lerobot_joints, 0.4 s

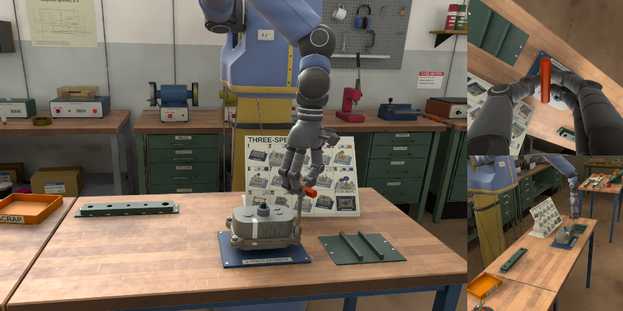R joints 110 8 -139 89 -46 17 -134, 844 -40 203, 4 -3 -100, 56 -82 5, 12, tips 0 -17 177, 15 16 178, -15 18 178. Torso joints 920. Base. Camera 1659 -272 552, -95 6 -31, 6 100 2
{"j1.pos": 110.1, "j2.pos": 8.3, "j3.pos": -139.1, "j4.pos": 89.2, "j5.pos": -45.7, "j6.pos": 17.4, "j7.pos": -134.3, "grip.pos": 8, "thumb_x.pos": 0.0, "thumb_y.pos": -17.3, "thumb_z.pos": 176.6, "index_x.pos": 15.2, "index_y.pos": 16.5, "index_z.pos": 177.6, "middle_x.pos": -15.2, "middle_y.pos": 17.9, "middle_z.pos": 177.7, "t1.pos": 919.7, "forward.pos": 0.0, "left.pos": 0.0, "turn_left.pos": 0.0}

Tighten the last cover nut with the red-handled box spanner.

{"j1.pos": 105.3, "j2.pos": 11.3, "j3.pos": -130.6, "j4.pos": 86.2, "j5.pos": -56.0, "j6.pos": 15.6, "j7.pos": -100.2, "grip.pos": 0, "thumb_x.pos": 0.0, "thumb_y.pos": 7.6, "thumb_z.pos": 164.8, "index_x.pos": 15.2, "index_y.pos": -0.3, "index_z.pos": 170.6, "middle_x.pos": -15.2, "middle_y.pos": -4.1, "middle_z.pos": 168.5, "t1.pos": 919.8, "forward.pos": 0.0, "left.pos": 0.0, "turn_left.pos": 0.0}
